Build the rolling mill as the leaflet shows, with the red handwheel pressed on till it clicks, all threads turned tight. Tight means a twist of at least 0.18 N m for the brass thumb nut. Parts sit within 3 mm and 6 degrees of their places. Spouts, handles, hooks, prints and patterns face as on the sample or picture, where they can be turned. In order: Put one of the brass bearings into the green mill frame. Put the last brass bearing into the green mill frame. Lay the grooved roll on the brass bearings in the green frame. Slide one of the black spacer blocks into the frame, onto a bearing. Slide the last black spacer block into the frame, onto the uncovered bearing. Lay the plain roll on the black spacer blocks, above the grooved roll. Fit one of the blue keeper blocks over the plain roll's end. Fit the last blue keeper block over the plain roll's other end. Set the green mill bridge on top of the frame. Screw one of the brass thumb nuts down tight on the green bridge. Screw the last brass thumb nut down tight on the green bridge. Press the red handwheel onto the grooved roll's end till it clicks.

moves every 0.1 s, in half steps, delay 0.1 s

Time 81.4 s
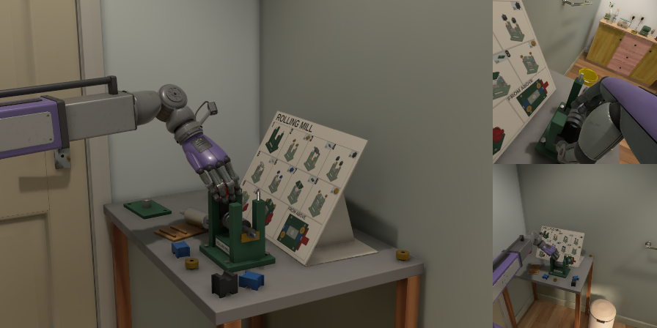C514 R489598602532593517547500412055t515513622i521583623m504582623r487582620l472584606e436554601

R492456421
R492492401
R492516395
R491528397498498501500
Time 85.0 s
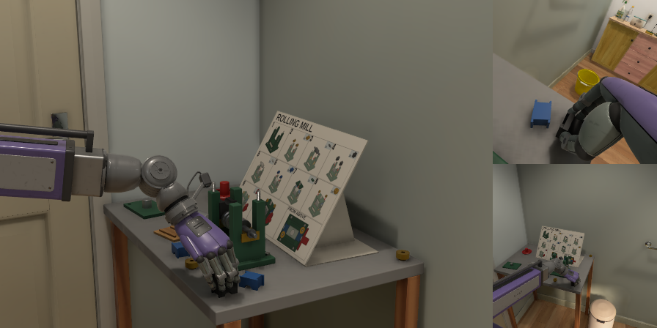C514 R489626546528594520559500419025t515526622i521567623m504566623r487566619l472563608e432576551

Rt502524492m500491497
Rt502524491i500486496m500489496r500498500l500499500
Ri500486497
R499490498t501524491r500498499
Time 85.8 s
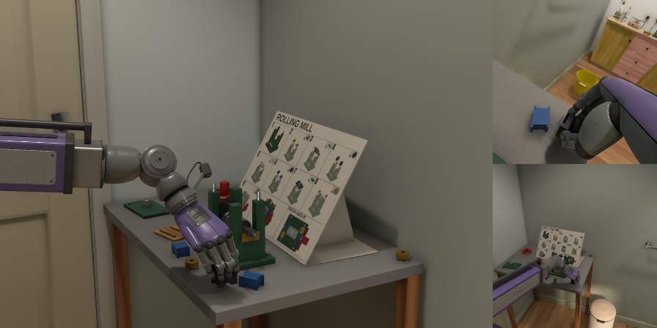C514 R489619547528594520557500418023t516527622i521567623m503565623r488565619l472562608e432572551

R502396536500512500500
R508398553500512500500
R512406562500512500500
R518412573500510500500
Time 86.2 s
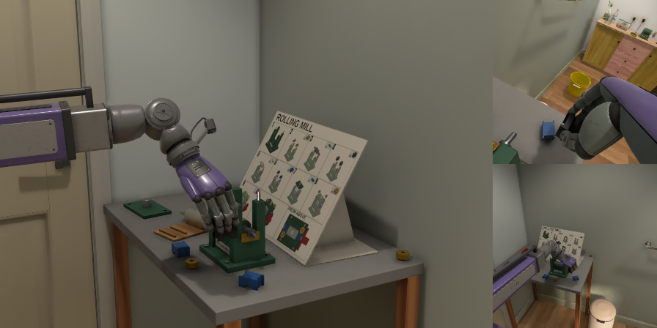C514 R490598556529594517550500413023t516527622i521567623m503565623r488565619l472562608e434555559

R525420578500508500500
R535434585
R539454586
R533498562t500524491r500499500
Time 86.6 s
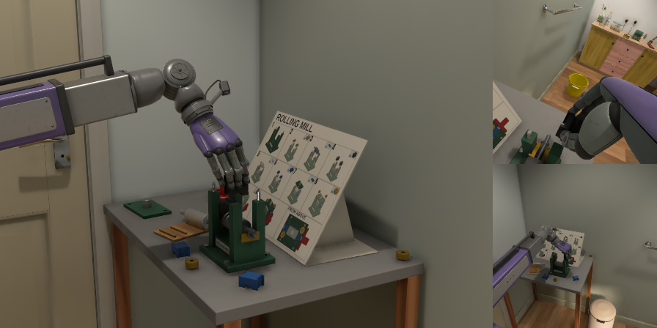C514 R496583573530594515545500411023t516527622i521567623m503565623r488565619l472562608e442542576

R522536532
R511540510
R503524501
hold
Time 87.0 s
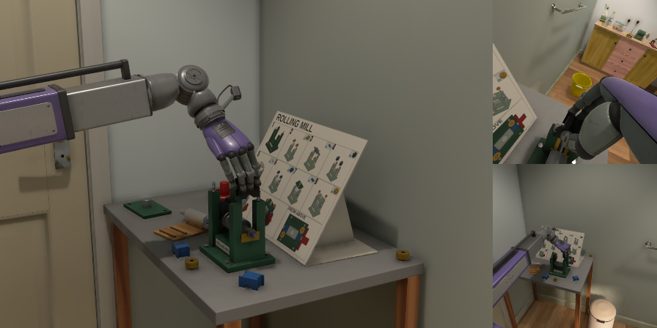C514 R501588580530594515545500411023t515527622i521566623m503566623r488566619l472562608e447545584

R498500496
hold
hold
R498500496499492503500
R500502496498486505500
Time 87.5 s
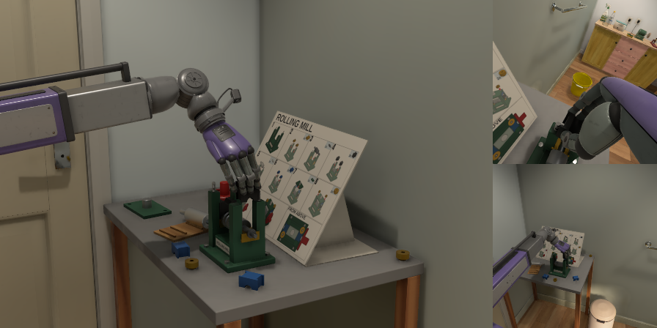C514 R501589580530594516545500411023t515527622i521566623m503566623r488566619l472562608e447546584

R500506496
R498508496
R497510497
R497514497
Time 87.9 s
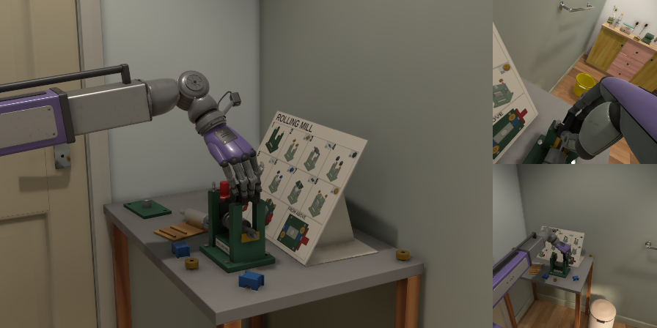C514 R501591580527595516551500414023t515527622i521566623m503565623r488566619l472562608e448547582

R499524498
R499532498
R499536498
R498538496
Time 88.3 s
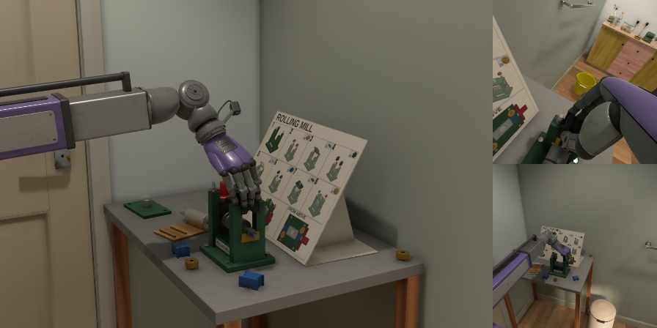C514 R501597580527595516551500414023t514527622i521566623m503566623r488566619l472562608e448552582

R498534496
R498526496
R499518498
R499512498
